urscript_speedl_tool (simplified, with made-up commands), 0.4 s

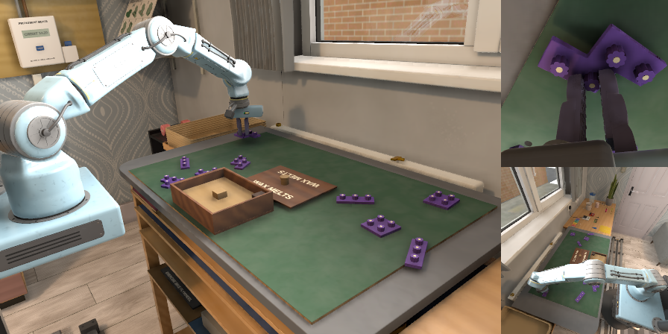R -61 383 1318, 0 100 0, 99 0 -13, 12. Base. Camera 431, -3 37 93, 100 8 0

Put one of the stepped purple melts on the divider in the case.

speedl(in_tool([-0.195, 0.032, -0.078, 0.00, 0.00, 0.64]), a=5)
rq_move(222)
set_base([0.000, 0.000, 0.000])
